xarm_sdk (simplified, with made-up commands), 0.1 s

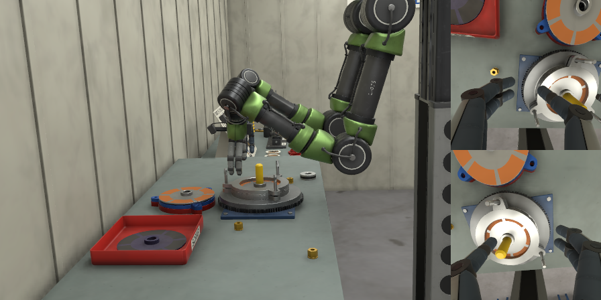R 484 -60 159, 0 3 -100, -4 -100 -3, 95, tips 0 -57 145, 12 56 147, -12 54 146. L 493 138 158, 8 -6 -100, 0 -100 6, 36, tips 0 28 145, 12 -26 146, -12 -26 147. Base. Camera 301 1611 519, 15 -97 -20, -99 -14 -6
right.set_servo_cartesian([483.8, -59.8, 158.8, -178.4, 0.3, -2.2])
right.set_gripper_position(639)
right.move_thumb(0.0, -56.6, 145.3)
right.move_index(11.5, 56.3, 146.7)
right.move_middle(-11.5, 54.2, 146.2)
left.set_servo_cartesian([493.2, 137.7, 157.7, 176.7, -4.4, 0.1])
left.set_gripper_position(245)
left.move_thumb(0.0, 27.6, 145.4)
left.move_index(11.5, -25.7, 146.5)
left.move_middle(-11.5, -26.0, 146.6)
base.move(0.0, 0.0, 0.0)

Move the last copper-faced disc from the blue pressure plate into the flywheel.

right.set_servo_cartesian([530.6, -44.6, 158.9, -178.4, -0.1, -4.7])
right.set_gripper_position(493)
right.move_thumb(0.0, -44.6, 144.3)
right.move_index(11.5, 44.3, 146.7)
right.move_middle(-11.5, 41.2, 143.3)
left.set_servo_cartesian([558.8, 151.2, 158.7, 177.1, -3.3, 0.1])
left.set_gripper_position(244)
left.move_thumb(0.0, 27.8, 145.8)
left.move_index(11.5, -26.4, 146.4)
left.move_middle(-11.5, -26.5, 146.6)
base.move(0.1, 0.0, 0.0)
